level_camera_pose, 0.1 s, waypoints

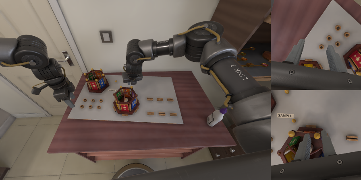R -26 489 494, -9 91 40, 97 0 23, 24. L -334 457 325, 0 100 0, -33 0 94, 50. Base. Camera 662, 0 75 66, 100 0 0
R493622373491591540597500523024 L416614331500600500467500594050 B500500500

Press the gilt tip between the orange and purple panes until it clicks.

R493625374497599511597500523024
